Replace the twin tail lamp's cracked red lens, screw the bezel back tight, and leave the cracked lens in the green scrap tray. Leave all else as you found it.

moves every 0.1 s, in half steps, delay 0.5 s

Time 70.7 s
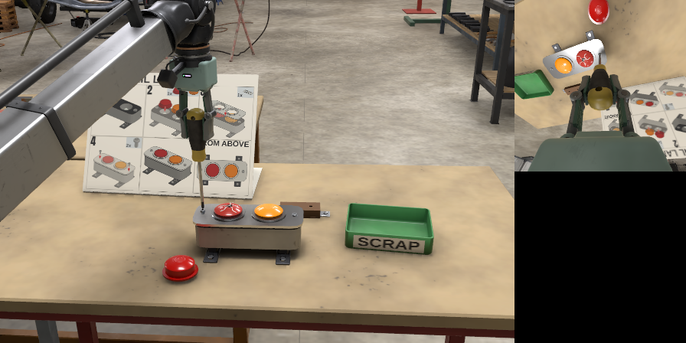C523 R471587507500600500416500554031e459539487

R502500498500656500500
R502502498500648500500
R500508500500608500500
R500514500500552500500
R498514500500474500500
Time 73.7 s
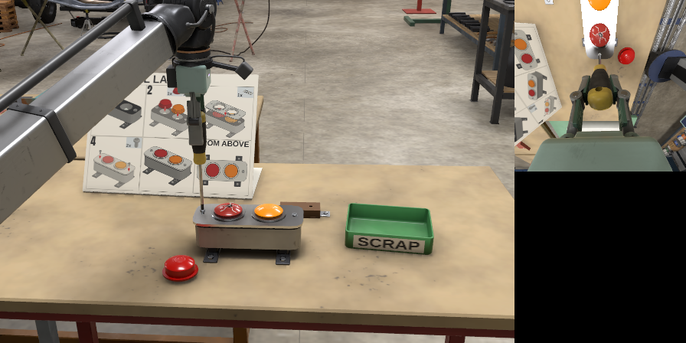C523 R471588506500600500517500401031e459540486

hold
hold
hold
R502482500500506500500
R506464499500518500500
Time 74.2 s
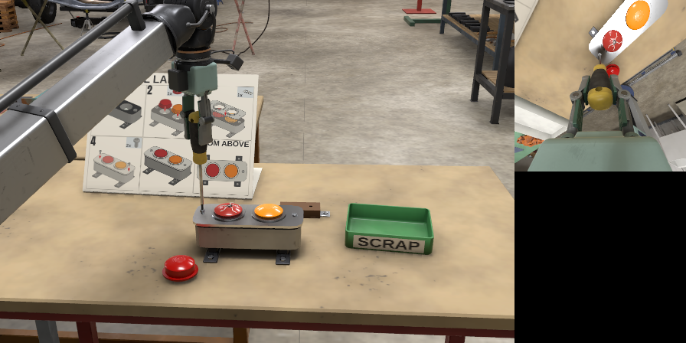C523 R471588506500600500568500427031e459540486

R516458498500558500500
R526470498500598500500
R536486499500630500500
R540494496500646500500
R540494496500652500500
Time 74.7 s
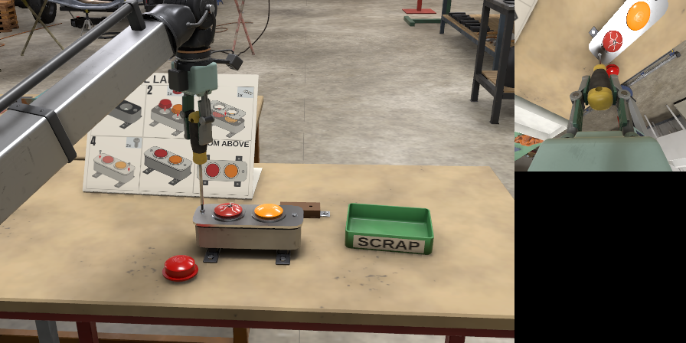C523 R471588507500600500568500426031e459538486

R540496496500654500500
R540496498500654500500
R542496496500654500500
R542496496500654500500
R540496496500656500500
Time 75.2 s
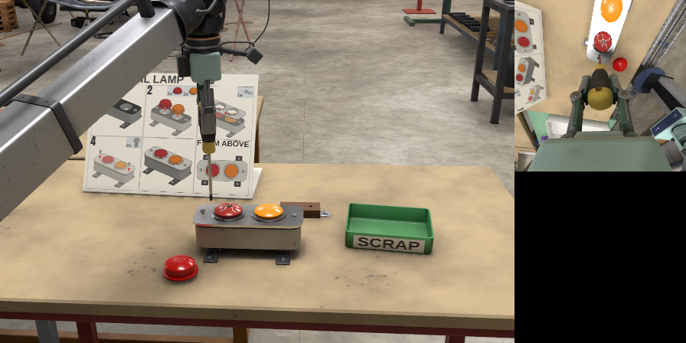C523 R477583506500600500500500400031e465535486

R540496496500656500500
R540496496500656500500
R542496496500654500500
R542496496500654500500
R540496498500654500500
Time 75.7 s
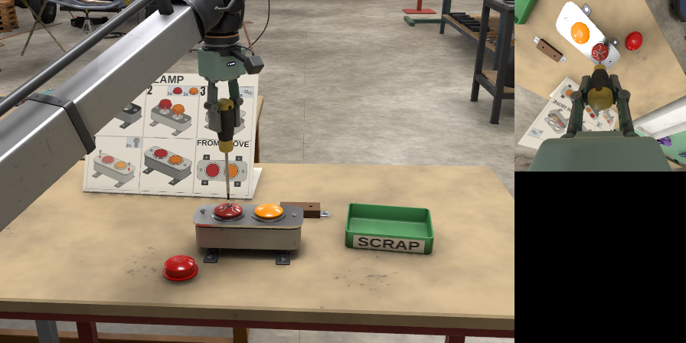C523 R486582505500600500412500453031e473534486

R540496498500656500500
R540496498500656500500
R542496496500656500500
R542496496500654500500
R540498496500654500500
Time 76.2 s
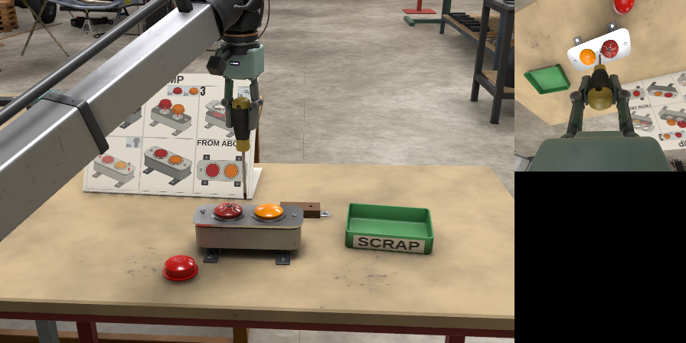C523 R494581504500600500417500556031e481533486

R540498496500654500500
R540498496500656500500
R542496496500656500500
R542496496500656500500
R540496498500654498500
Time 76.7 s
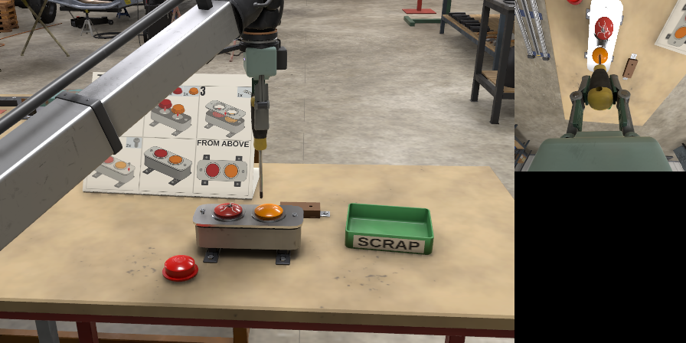C523 R502581504500600500511500599031e488532485

R538500498500650498500
R534514497500636498500
R530532497500614500500
R520544496500576500500
R510544499500542500500
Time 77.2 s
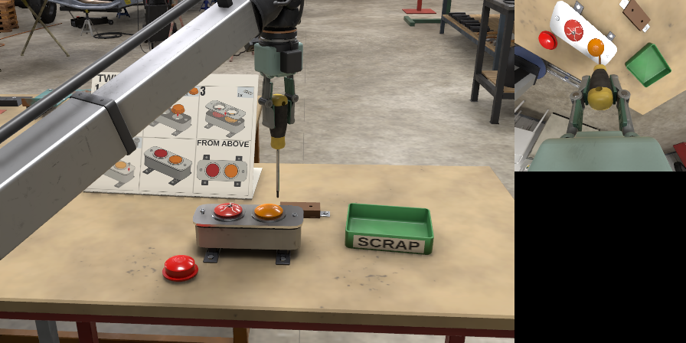C523 R510580503499600500593501536031e496531485

R504530500
hold
hold
hold
hold
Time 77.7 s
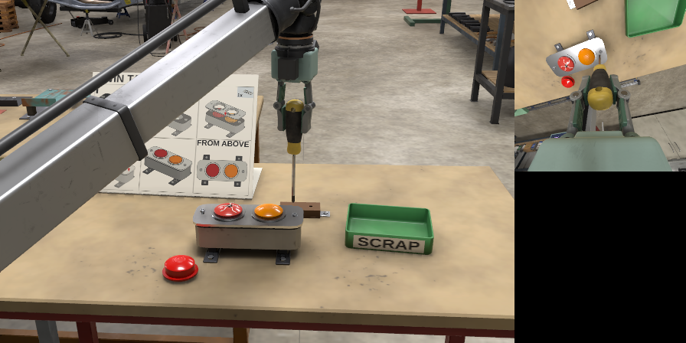C523 R516585503500600500590500457031e501537485

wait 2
R498510500
R498518500500494500500
R500518500500456500500
R500510500500410500500
R502506500500374500500
R502506502500358500500
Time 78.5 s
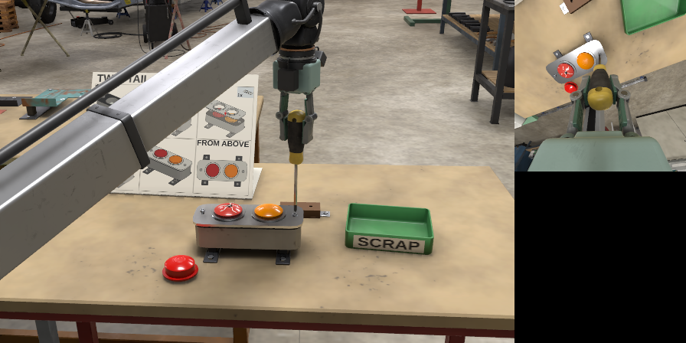C523 R517588503500600500588500453031e501539485

R500504502500354500500
R500504502498352500500
R500504502498350500500
R500504502498350500500
R500504502500352500500
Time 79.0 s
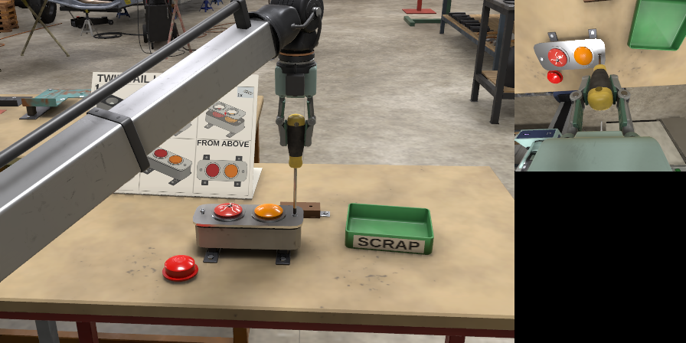C523 R517590503500600500600500509031e501540485

R500504502500352500500
R498504502500352500500
R498504502500350500500
R498504500500352500500
R498504500500352500500
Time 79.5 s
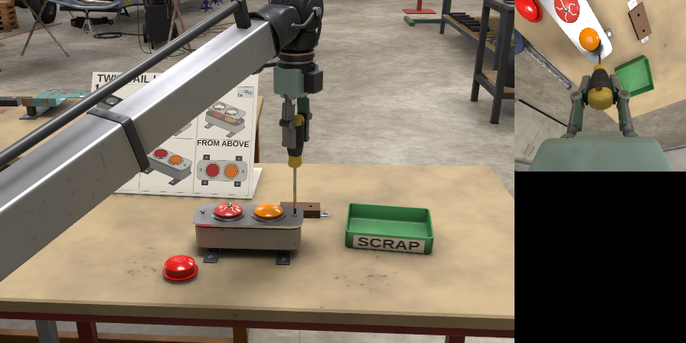C523 R517590503500600500543500590031e501540485

R498504500500352500500
R498504500500350500500
R500504500500350500500
R500504500500350500500
R500504498500352500500
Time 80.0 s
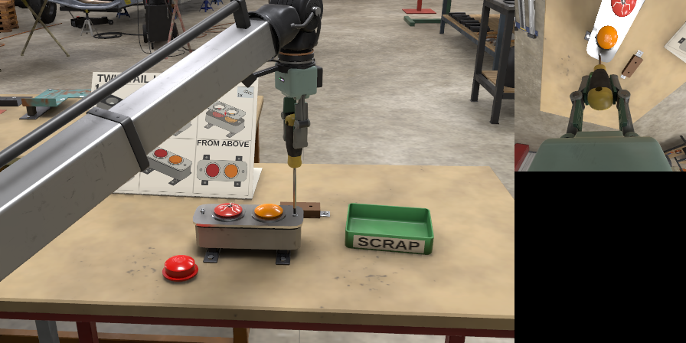C523 R516590503500600500445500584031e501540485

R500504498500352500500
R500504498500352500500
R500504498500352500500
R500504498500352500500
R502504498500352500500
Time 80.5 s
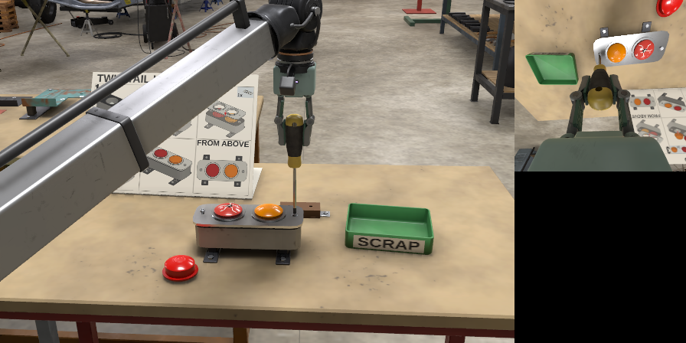C523 R516590503500600500400500495031e500540485

R502504500500350500500
R502504500500350500500
R502504500500350500500
R502504500500360500500
R502504500500398500500
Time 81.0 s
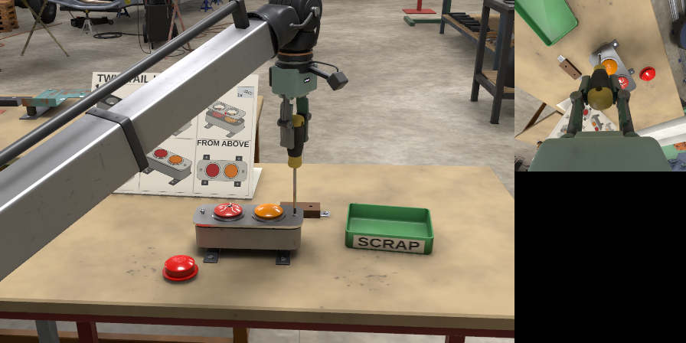C523 R516590503500600500453500412031e500540484

R502504500500442500500
hold
hold
hold
hold
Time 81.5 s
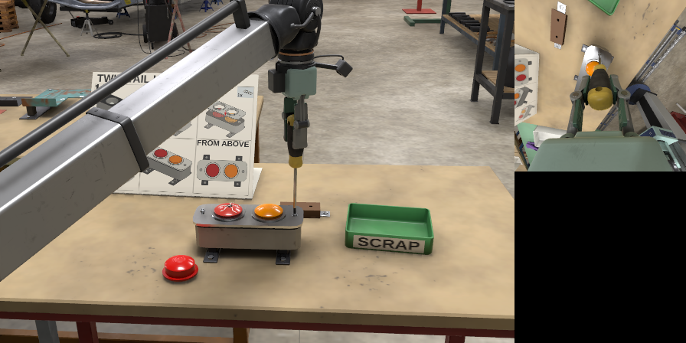C523 R516589502500600500547500412031e501540484

R500496502
R500490502500508500500
R500488502500548500500
R498490500500596500500
R498496500500632500500
R498500500500648500500
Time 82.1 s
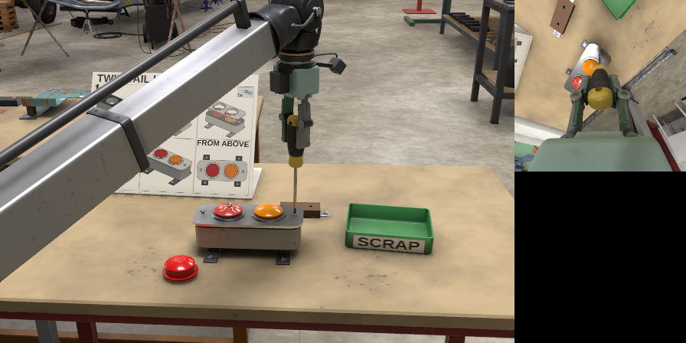C523 R516589502500600500556500417031e501540484

R498500500500654500500
R498500500500656500500
R498500500500656500500
R498500502500654500500
R500500502500654500500
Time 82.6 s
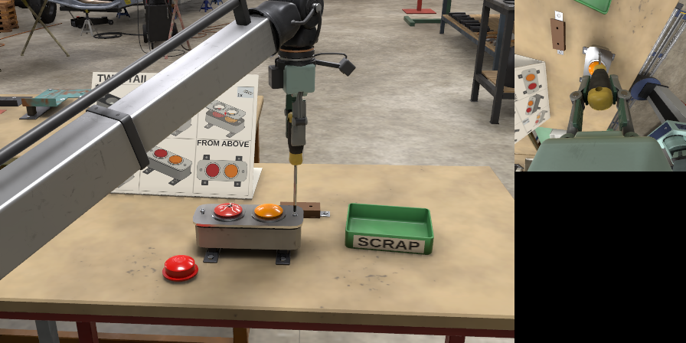C523 R516588503500600500497500400031e501539485

R500498502500656500500
R500498502500656500500
R500498502500656500500
R500500502500656500500
R502500502500656500500
